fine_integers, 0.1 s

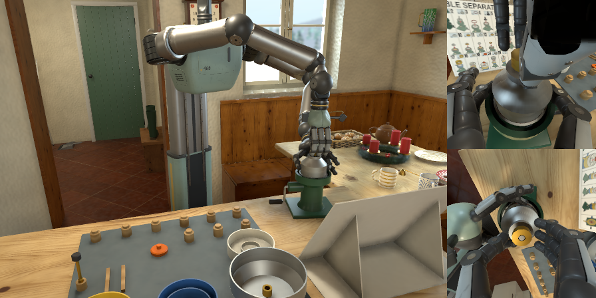R 592 85 239, 2 -4 -100, 81 -59 4, 45, tips 0 -32 145, 23 30 146, 0 31 147, -23 30 147. L 588 85 172, 66 -68 -33, -72 -70 1, 84, tips 0 53 145, 23 -78 145, 0 -49 147, -23 -78 145. Base. Camera 1231 -857 607, -74 60 -31, 63 77 -2
59217,8452,23905,27604,14034,33,4500,0,-3212,14496,2303,2999,14636,0,3059,14713,-2303,2981,14655,58844,8548,17166,20757,-8706,14612,8387,0,5255,14514,2303,-7805,14467,0,-4902,14660,-2303,-7774,14486,0,0,0

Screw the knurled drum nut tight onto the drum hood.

59205,8451,23891,27738,13762,20,4364,0,-3108,14500,2303,3008,14629,0,2896,14662,-2303,2928,14651,58795,8601,17176,20763,-8708,14602,6897,0,2898,14381,2303,-7837,14460,0,-1348,14074,-2303,-7784,14479,9,12,3
